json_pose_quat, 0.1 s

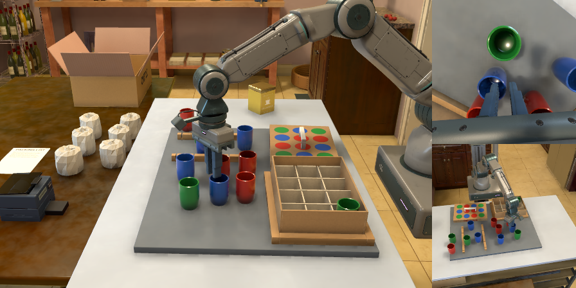R 655 150 97, -2 4 -100, 61 -79 -4, 17. Base. Camera 613 1116 632, 3 -90 -43, -100 -4 0
{"arm": {"position": [0.655, 0.150, 0.097], "rotation": [0.021, -0.947, -0.320, 0.006], "gripper": 0.017}, "base": [0.000, 0.000, 0.000]}

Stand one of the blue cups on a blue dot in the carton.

{"arm": {"position": [0.655, 0.149, 0.081]}}
